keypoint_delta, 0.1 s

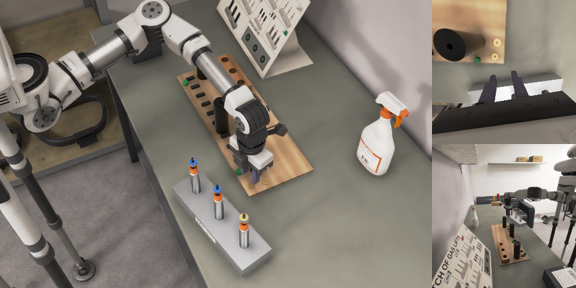R 42 1097 777, -1 100 0, 64 1 -77, 32. Base. Camera 1209, -3 78 63, 100 4 0

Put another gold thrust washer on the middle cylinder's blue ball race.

R503543525499500500503500503 B500500500
